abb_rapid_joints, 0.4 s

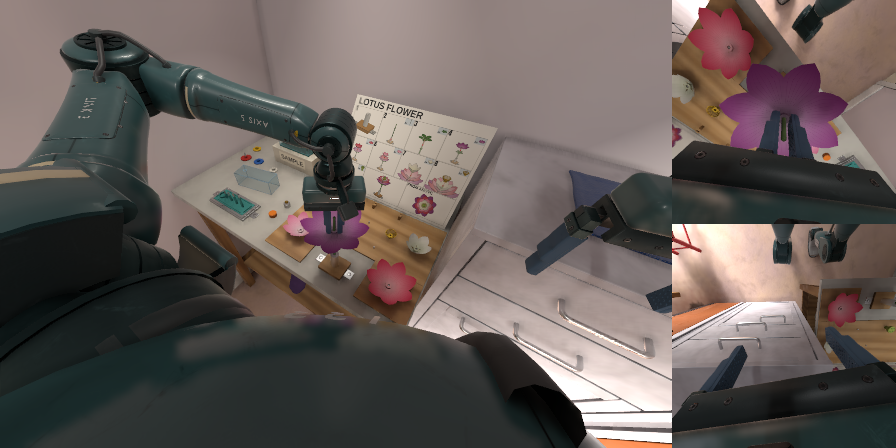R joints 133 40 -114 120 -59 80 -121, 356 -138 302, 0 0 -100, -20 98 0, 110. L joints 108 58 -114 128 -88 78 -77, 354 220 162, 0 0 -100, -57 82 0, 13. Torso joints 396. Base. Head 34 49. Camera 94 43 535, 55 36 -76, 55 -83 0
T_ROB_R: MoveAbsJ [133.3,39.6,-114.2,119.6,-59.0,79.8,-121.4], vmax, fine, tool0;
T_ROB_R: g_MoveTo 110.0;
T_ROB_L: MoveAbsJ [107.9,58.2,-113.7,127.8,-87.7,78.0,-77.4], vmax, fine, tool0;
T_ROB_L: g_MoveTo 13.3;
Set_torso [396.5];
Set_base [0.0,0.0,0.0];
Set_head [33.6,49.1];

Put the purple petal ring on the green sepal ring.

T_ROB_L: MoveAbsJ [107.9,58.1,-113.7,127.8,-87.7,78.0,-77.4], vmax, fine, tool0;
T_ROB_L: g_MoveTo 28.3;
Set_base [0.0,0.2,0.0];
